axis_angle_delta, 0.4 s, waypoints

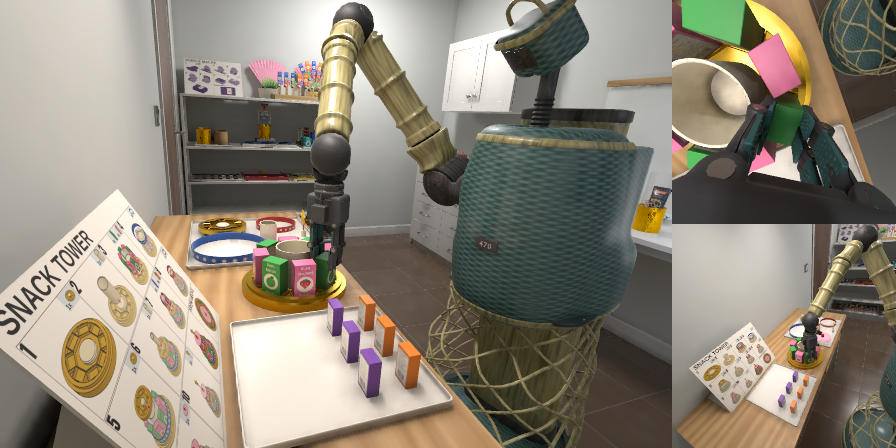R 558 -174 93, 0 0 -100, -46 89 0, 31. Camera 1007 442 400, -58 -76 -29, -80 60 5

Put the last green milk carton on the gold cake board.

position: 0.1 0.0 0.3; rotation: -0.01 0.01 1.00 0.5; gripper: 3.4
